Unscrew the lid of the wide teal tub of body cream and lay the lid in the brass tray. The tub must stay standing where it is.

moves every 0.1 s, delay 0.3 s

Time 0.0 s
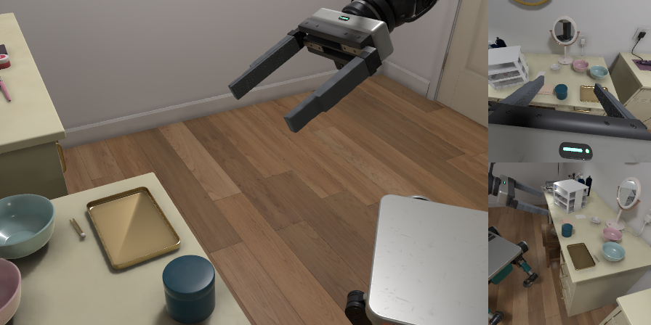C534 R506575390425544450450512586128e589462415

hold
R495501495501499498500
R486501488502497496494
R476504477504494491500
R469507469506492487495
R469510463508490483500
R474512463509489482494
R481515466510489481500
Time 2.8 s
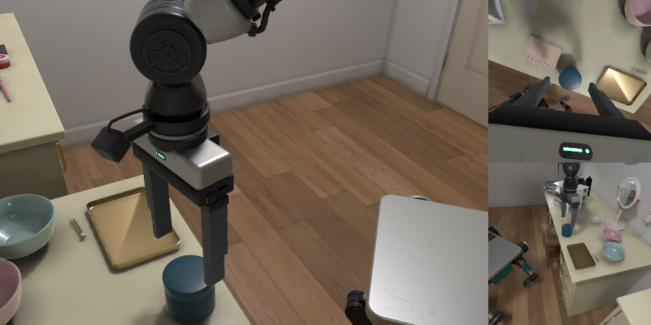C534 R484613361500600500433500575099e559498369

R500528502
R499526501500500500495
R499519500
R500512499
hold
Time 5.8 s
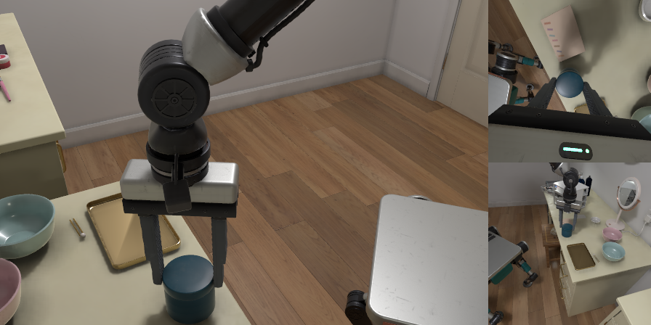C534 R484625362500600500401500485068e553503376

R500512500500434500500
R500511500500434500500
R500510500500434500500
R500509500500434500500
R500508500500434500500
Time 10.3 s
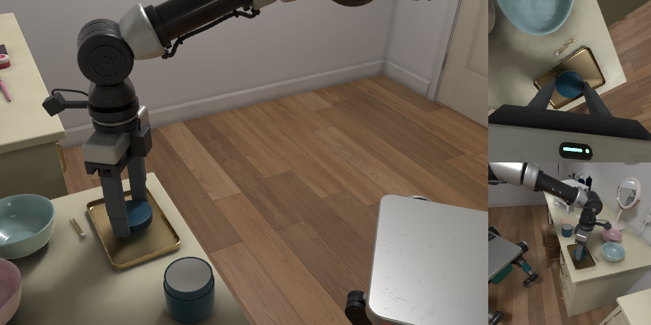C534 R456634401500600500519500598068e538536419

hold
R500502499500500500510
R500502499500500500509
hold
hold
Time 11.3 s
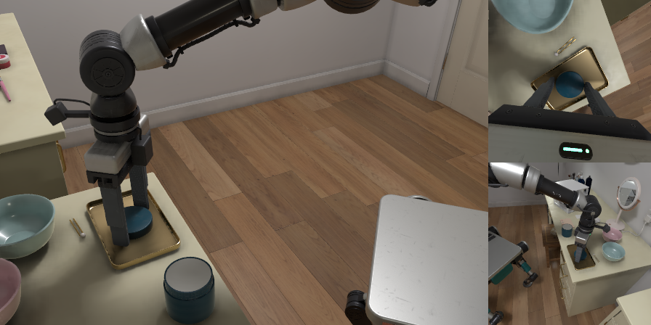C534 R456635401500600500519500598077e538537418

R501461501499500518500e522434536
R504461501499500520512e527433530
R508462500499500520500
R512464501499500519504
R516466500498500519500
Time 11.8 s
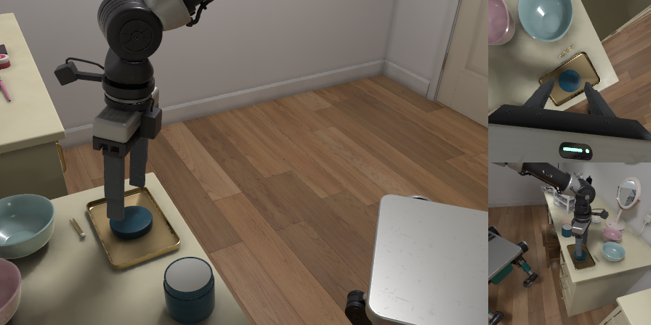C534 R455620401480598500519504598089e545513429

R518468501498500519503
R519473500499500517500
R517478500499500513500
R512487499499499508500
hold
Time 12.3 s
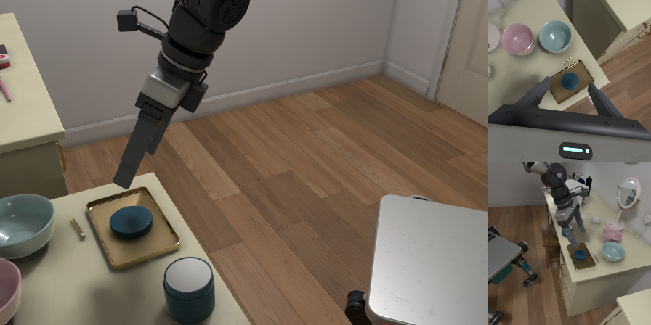C534 R462604402451587499517511598096e560486427

hold
hold
hold
R500500500
hold
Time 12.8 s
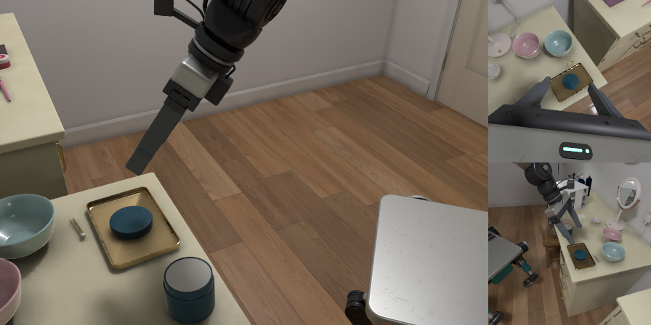C534 R465601402445584497515513598096e564480421

hold
hold
hold
hold
hold
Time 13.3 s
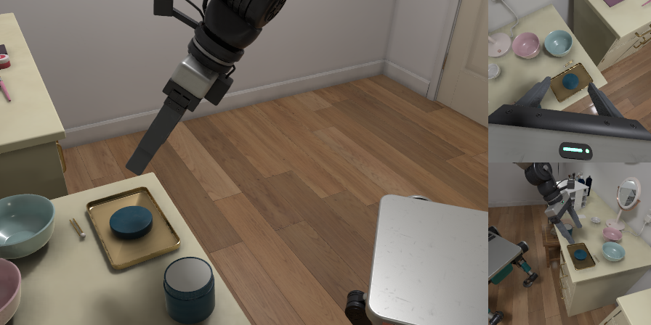C534 R465601402445584498515513598096e564480421

hold
hold
hold
hold
hold
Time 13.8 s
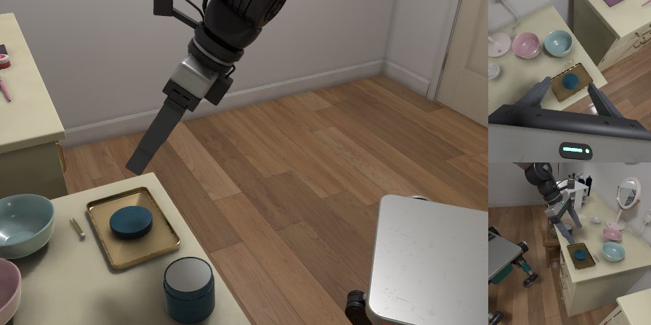C534 R465601402445584498515513598096e564480421

hold
hold
hold
hold
hold
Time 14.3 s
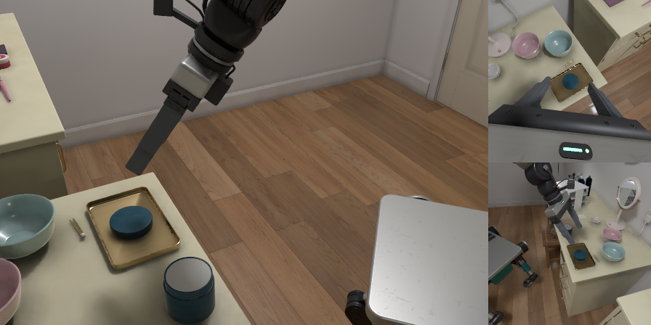C534 R465601402445584498515513598096e564480421

done
